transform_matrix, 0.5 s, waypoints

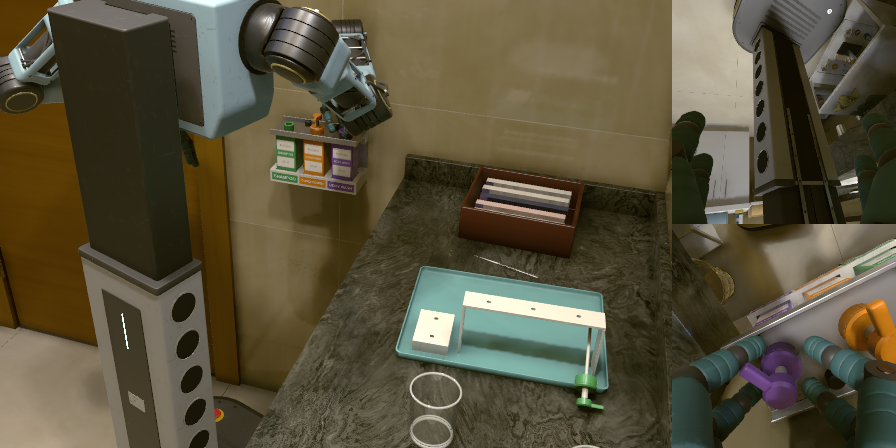R 508 -4 948, 0 0 -100, 14 99 0, 27, tips 19 -21 130, 19 22 131, -19 22 131, -19 -22 131. L 155 229 924, -41 -39 -83, 54 -83 13, 112, tips 19 66 131, 19 -66 131, -19 -66 131, -19 66 131. Base. Camera -816 -959 1644, 69 51 -51, 60 -80 1
right matrix: -0.990 0.144 -0.001 0.508 0.144 0.990 0.002 -0.004 0.001 0.002 -1.000 0.948; gripper: 0.027; thumb: 0.019 -0.021 0.130; index: 0.019 0.022 0.131; middle: -0.019 0.022 0.131; ring: -0.019 -0.022 0.131
left matrix: 0.736 0.540 -0.409 0.155 0.394 -0.832 -0.390 0.229 -0.551 0.126 -0.825 0.924; gripper: 0.112; thumb: 0.019 0.066 0.131; index: 0.019 -0.066 0.131; middle: -0.019 -0.066 0.131; ring: -0.019 0.066 0.131
base: 0.000 0.000 0.000

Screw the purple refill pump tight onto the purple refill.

right matrix: -0.984 0.176 -0.003 0.510 0.176 0.984 0.000 -0.006 0.003 0.000 -1.000 0.941; gripper: 0.008; thumb: 0.019 -0.012 0.128; index: 0.019 0.008 0.127; middle: -0.019 0.006 0.126; ring: -0.019 -0.006 0.126
left matrix: 0.735 0.540 -0.409 0.156 0.394 -0.832 -0.390 0.229 -0.551 0.126 -0.825 0.924
